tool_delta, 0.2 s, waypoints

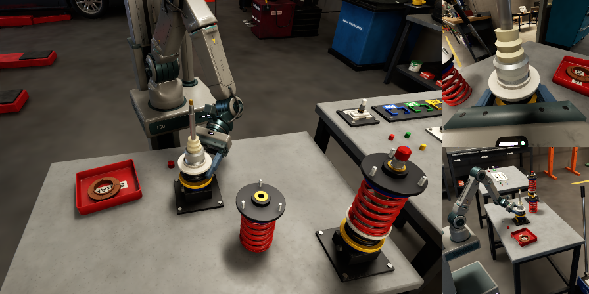R -69 518 564, -42 37 -83, -89 0 45, 75. Base. Camera 618, 0 62 79, 100 0 0

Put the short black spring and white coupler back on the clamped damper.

R499498501500499499490 B500500500
